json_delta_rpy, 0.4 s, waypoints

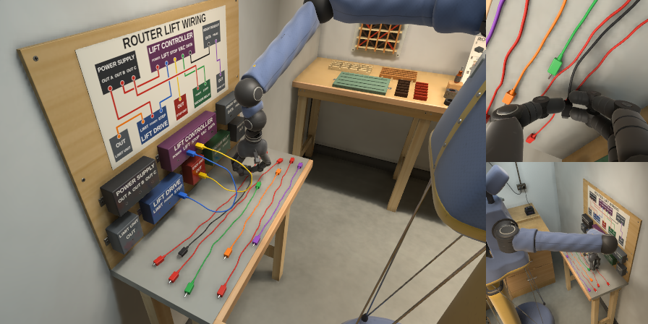R 701 -208 38, 13 -18 -98, 85 53 2, 6, tips 0 -15 159, 15 12 159, -15 16 162. Base. Camera 335 681 768, 33 -74 -58, -91 -40 0

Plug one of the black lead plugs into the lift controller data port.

{"arm": {"position": {"x": 15.3, "y": 18.2, "z": 37.5}, "rotation": {"roll": 0.8, "pitch": -1.4, "yaw": 25.3}, "grip": 0.00, "thumb": {"thumb_x": 0.0, "thumb_y": 24.0, "thumb_z": -18.7}, "index": {"index_x": 0.0, "index_y": -17.4, "index_z": -11.3}, "middle": {"middle_x": 0.0, "middle_y": -26.0, "middle_z": -15.4}}, "base": {"forward": 0.2, "left": 0.0, "turn_left": 0.0}}
